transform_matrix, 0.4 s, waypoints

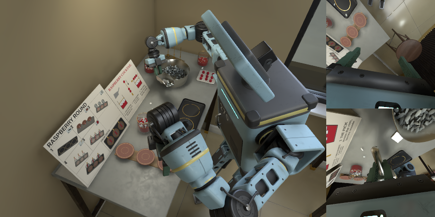R 301 -512 1014, -14 44 -89, -95 -30 0, 15. L 440 180 1248, 0 0 -100, 1 100 0, 110. Base. Camera 542 608 1970, -16 -66 -74, -98 22 1
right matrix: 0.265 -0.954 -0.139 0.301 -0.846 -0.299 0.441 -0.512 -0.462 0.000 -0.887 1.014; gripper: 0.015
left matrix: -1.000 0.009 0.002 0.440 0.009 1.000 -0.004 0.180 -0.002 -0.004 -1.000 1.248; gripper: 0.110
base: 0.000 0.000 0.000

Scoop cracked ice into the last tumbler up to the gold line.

right matrix: 0.092 -0.993 -0.077 0.322 -0.749 -0.120 0.652 -0.466 -0.656 -0.002 -0.754 0.994; gripper: 0.000
left matrix: -1.000 0.009 0.015 0.439 0.009 1.000 -0.006 0.180 -0.015 -0.006 -1.000 1.247
base: -0.001 0.000 0.000
